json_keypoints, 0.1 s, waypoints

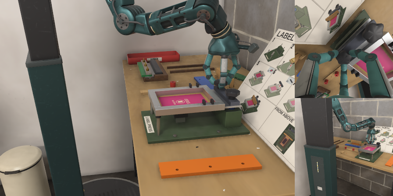R 406 -319 116, -1 0 -100, -100 -2 1, 32, tips 0 -25 152, 21 12 152, -21 12 152. Base. Camera -85 -1005 412, 30 87 -39, 94 -34 -4
{"arm": {"points": [406.3, -318.9, 236.4, 431.7, -318.4, 116.3, 379.5, -319.2, 116.6], "thumb": [0.0, -25.3, 151.7], "index": [20.9, 12.1, 152.1], "middle": [-20.7, 12.0, 151.7]}, "base": [0.0, 0.0, 0.000]}

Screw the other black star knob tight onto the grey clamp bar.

{"arm": {"points": [406.9, -318.4, 237.5, 422.8, -328.4, 117.5, 390.5, -309.9, 117.5], "thumb": [0.0, -2.5, 140.3], "index": [-7.8, -4.8, 134.4], "middle": [5.4, -3.1, 135.6]}, "base": [-0.1, 0.0, 0.000]}
